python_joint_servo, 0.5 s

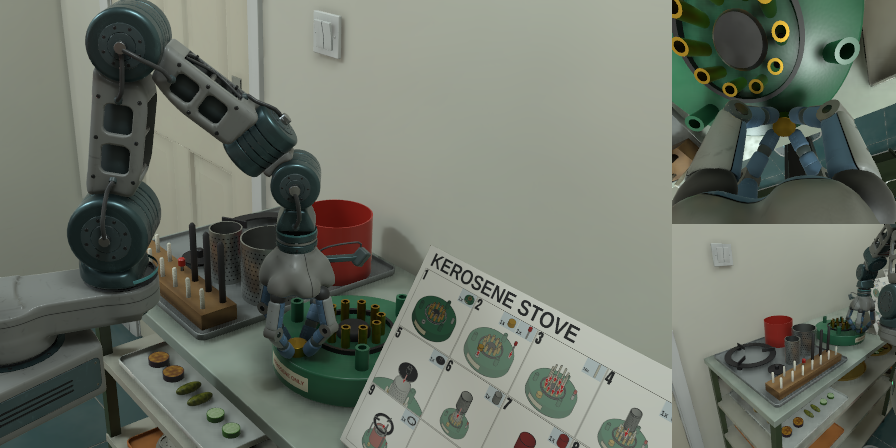R joints 28 22 1 137 0 41 124, 373 -276 78, 0 0 -100, -99 -11 0, 26, tips 0 -22 157, 23 0 157, 0 23 157, -23 0 157. Torso joints 577. Camera -439 -1031 752, 70 59 -40, 65 -76 2
arm.servo_j([0.493, 0.376, 0.020, 2.398, 0.001, 0.722, 2.161])
arm.gripper.move(0.026)
arm.move_thumb(0.000, -0.022, 0.157)
arm.move_index(0.023, 0.000, 0.157)
arm.move_middle(0.000, 0.023, 0.157)
arm.move_ring(-0.023, 0.000, 0.157)
torso.move(0.577)

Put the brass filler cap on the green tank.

arm.servo_j([0.449, 0.448, 0.026, 2.383, -0.002, 0.733, 2.414])
arm.gripper.move(0.011)
arm.move_thumb(0.000, -0.019, 0.156)
arm.move_index(0.018, 0.000, 0.155)
arm.move_middle(0.000, 0.017, 0.155)
arm.move_ring(-0.018, 0.000, 0.155)
